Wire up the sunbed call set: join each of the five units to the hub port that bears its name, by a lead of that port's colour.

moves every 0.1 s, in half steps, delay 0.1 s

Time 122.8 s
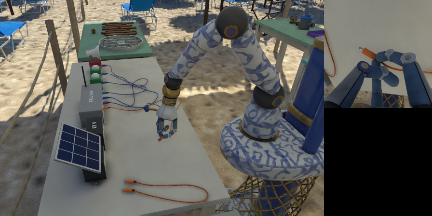C533 R500668449482595473553532578013t500528602i508500637m492500637e553545438

R415512424498570504500
R410516428499566503500
R407518430499562503500
R405520434501550504500
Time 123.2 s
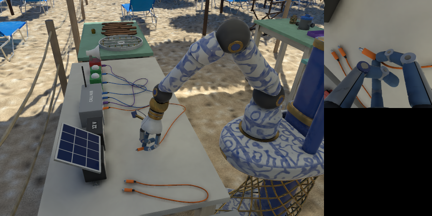C533 R481670434471594484584533543013t500528601i508500637m492500637e551550423

R409520443501536504500
R427518463499520503500
R449514479
R474508493
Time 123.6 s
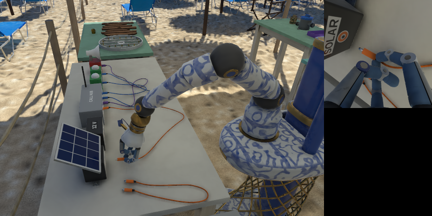C533 R464674424467594491591534523013t500528601i508500637m492500637e546563410

R492502498501500502500
hold
hold
R492498498499502498500
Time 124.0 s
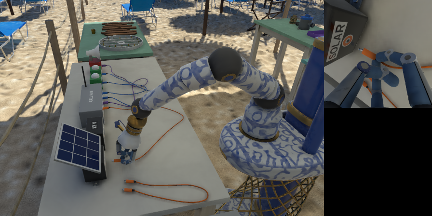C533 R462675423467594492591534523013t500528602i507500637m492500637e544566409

R484496494501506494500
R480496492501506494500
R480496492502504496500
R482498495
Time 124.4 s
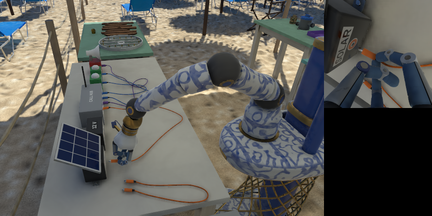C533 R459674422469595493593531520013t500528601i507500637m492500637e543569407

R485500496
R489498498
R490498499
R494500499499500503500
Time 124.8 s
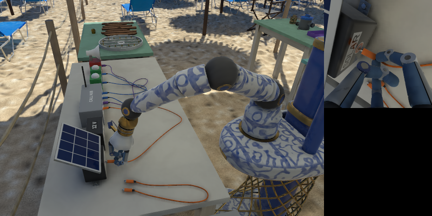C533 R456674421470595494593530520013t500528602i507500637m492500637e542572406

R496498498499500506500
R497494499498500511500
R498492501497500517500
R500492500495500521500e512472514
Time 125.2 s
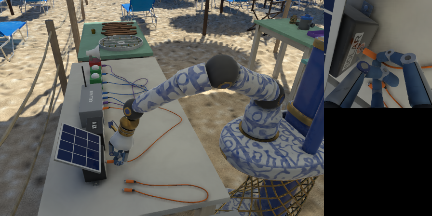C533 R455674421465593493591536519013t500528601i508501638m492502638e542570407

R500492500496500519500e511472517
hold
R499496498499500506500
R497498499
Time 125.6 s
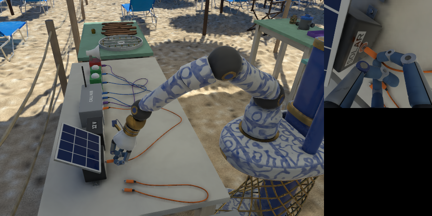C533 R455672421456589491587545518013t500528601i508502638m492502638e544565410

hold
R497498499500500500500
R494496499
R489492498
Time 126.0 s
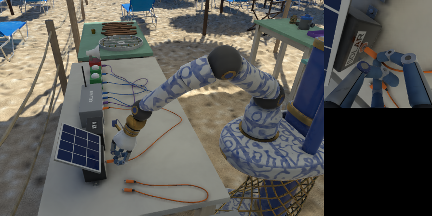C533 R455672421455589491587546518013t500528602i508502639m492502638e544565410

R486492497
R485492496
R483494497t500500501
R483496497
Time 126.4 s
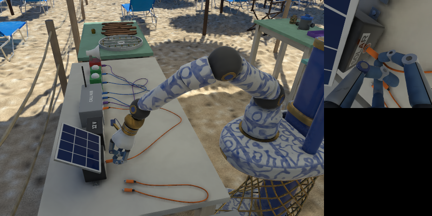C533 R454671420455589491587545518015t500528602i508505639m492505639e544566410

R483496497
R481496496i486492489m515492489
R478498496i486490489m515490489
R477498494t500500499i485490489m515490488
